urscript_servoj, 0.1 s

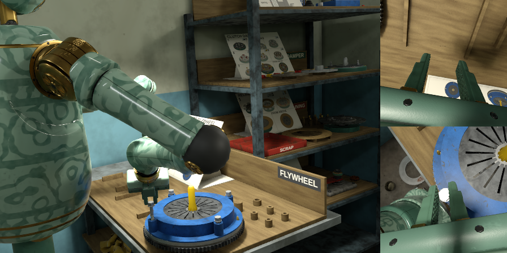R joints 35 57 -82 133 37 -62 -126, 301 -125 164, 37 43 -82, 75 -66 0, 16. L joints 63 17 -54 66 98 -125 64, 550 152 250, -1 0 -100, 30 95 0, 40. Torso joints 478. Base. Camera -384 -945 577, 72 67 -19, 67 -74 -7
servoj([0.6079, 0.9869, -1.4225, 2.3201, 0.6387, -1.0763, -2.2043]) # right
rq_move(218) # right
servoj([1.1014, 0.2885, -0.9500, 1.1572, 1.7032, -2.1855, 1.1200]) # left
rq_move(163) # left
set_torso([0.478])
set_base([0.000, 0.000, 0.0000])

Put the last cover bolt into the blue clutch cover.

servoj([0.5769, 0.9683, -1.4345, 2.2659, 0.5808, -1.0270, -2.2159]) # right
rq_move(255) # right
